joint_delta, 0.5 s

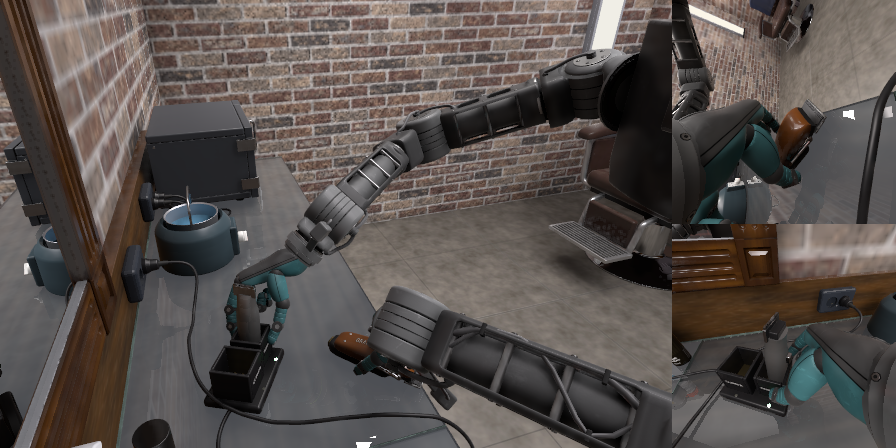R joints 64 33 -77 83 -147 48 -81, 704 -95 49, 24 52 -82, 91 -42 0, 26, tips 16 18 124, 17 74 125, 6 44 63, -10 42 56. L joints 62 28 -75 83 107 -58 -111, 529 -33 25, 37 -43 -82, 75 66 -1, 41, tips 15 -9 125, 15 -85 126, 6 -44 74, -10 -40 66. Torso joints 364. Base. Camera 705 449 509, -21 -86 -46, -97 24 -1

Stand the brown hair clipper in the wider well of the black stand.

R499499499500498499501485t501528493i502472492m500500500r500500500 L499499500498499501499495t500497500i500503500m500500500r500500500
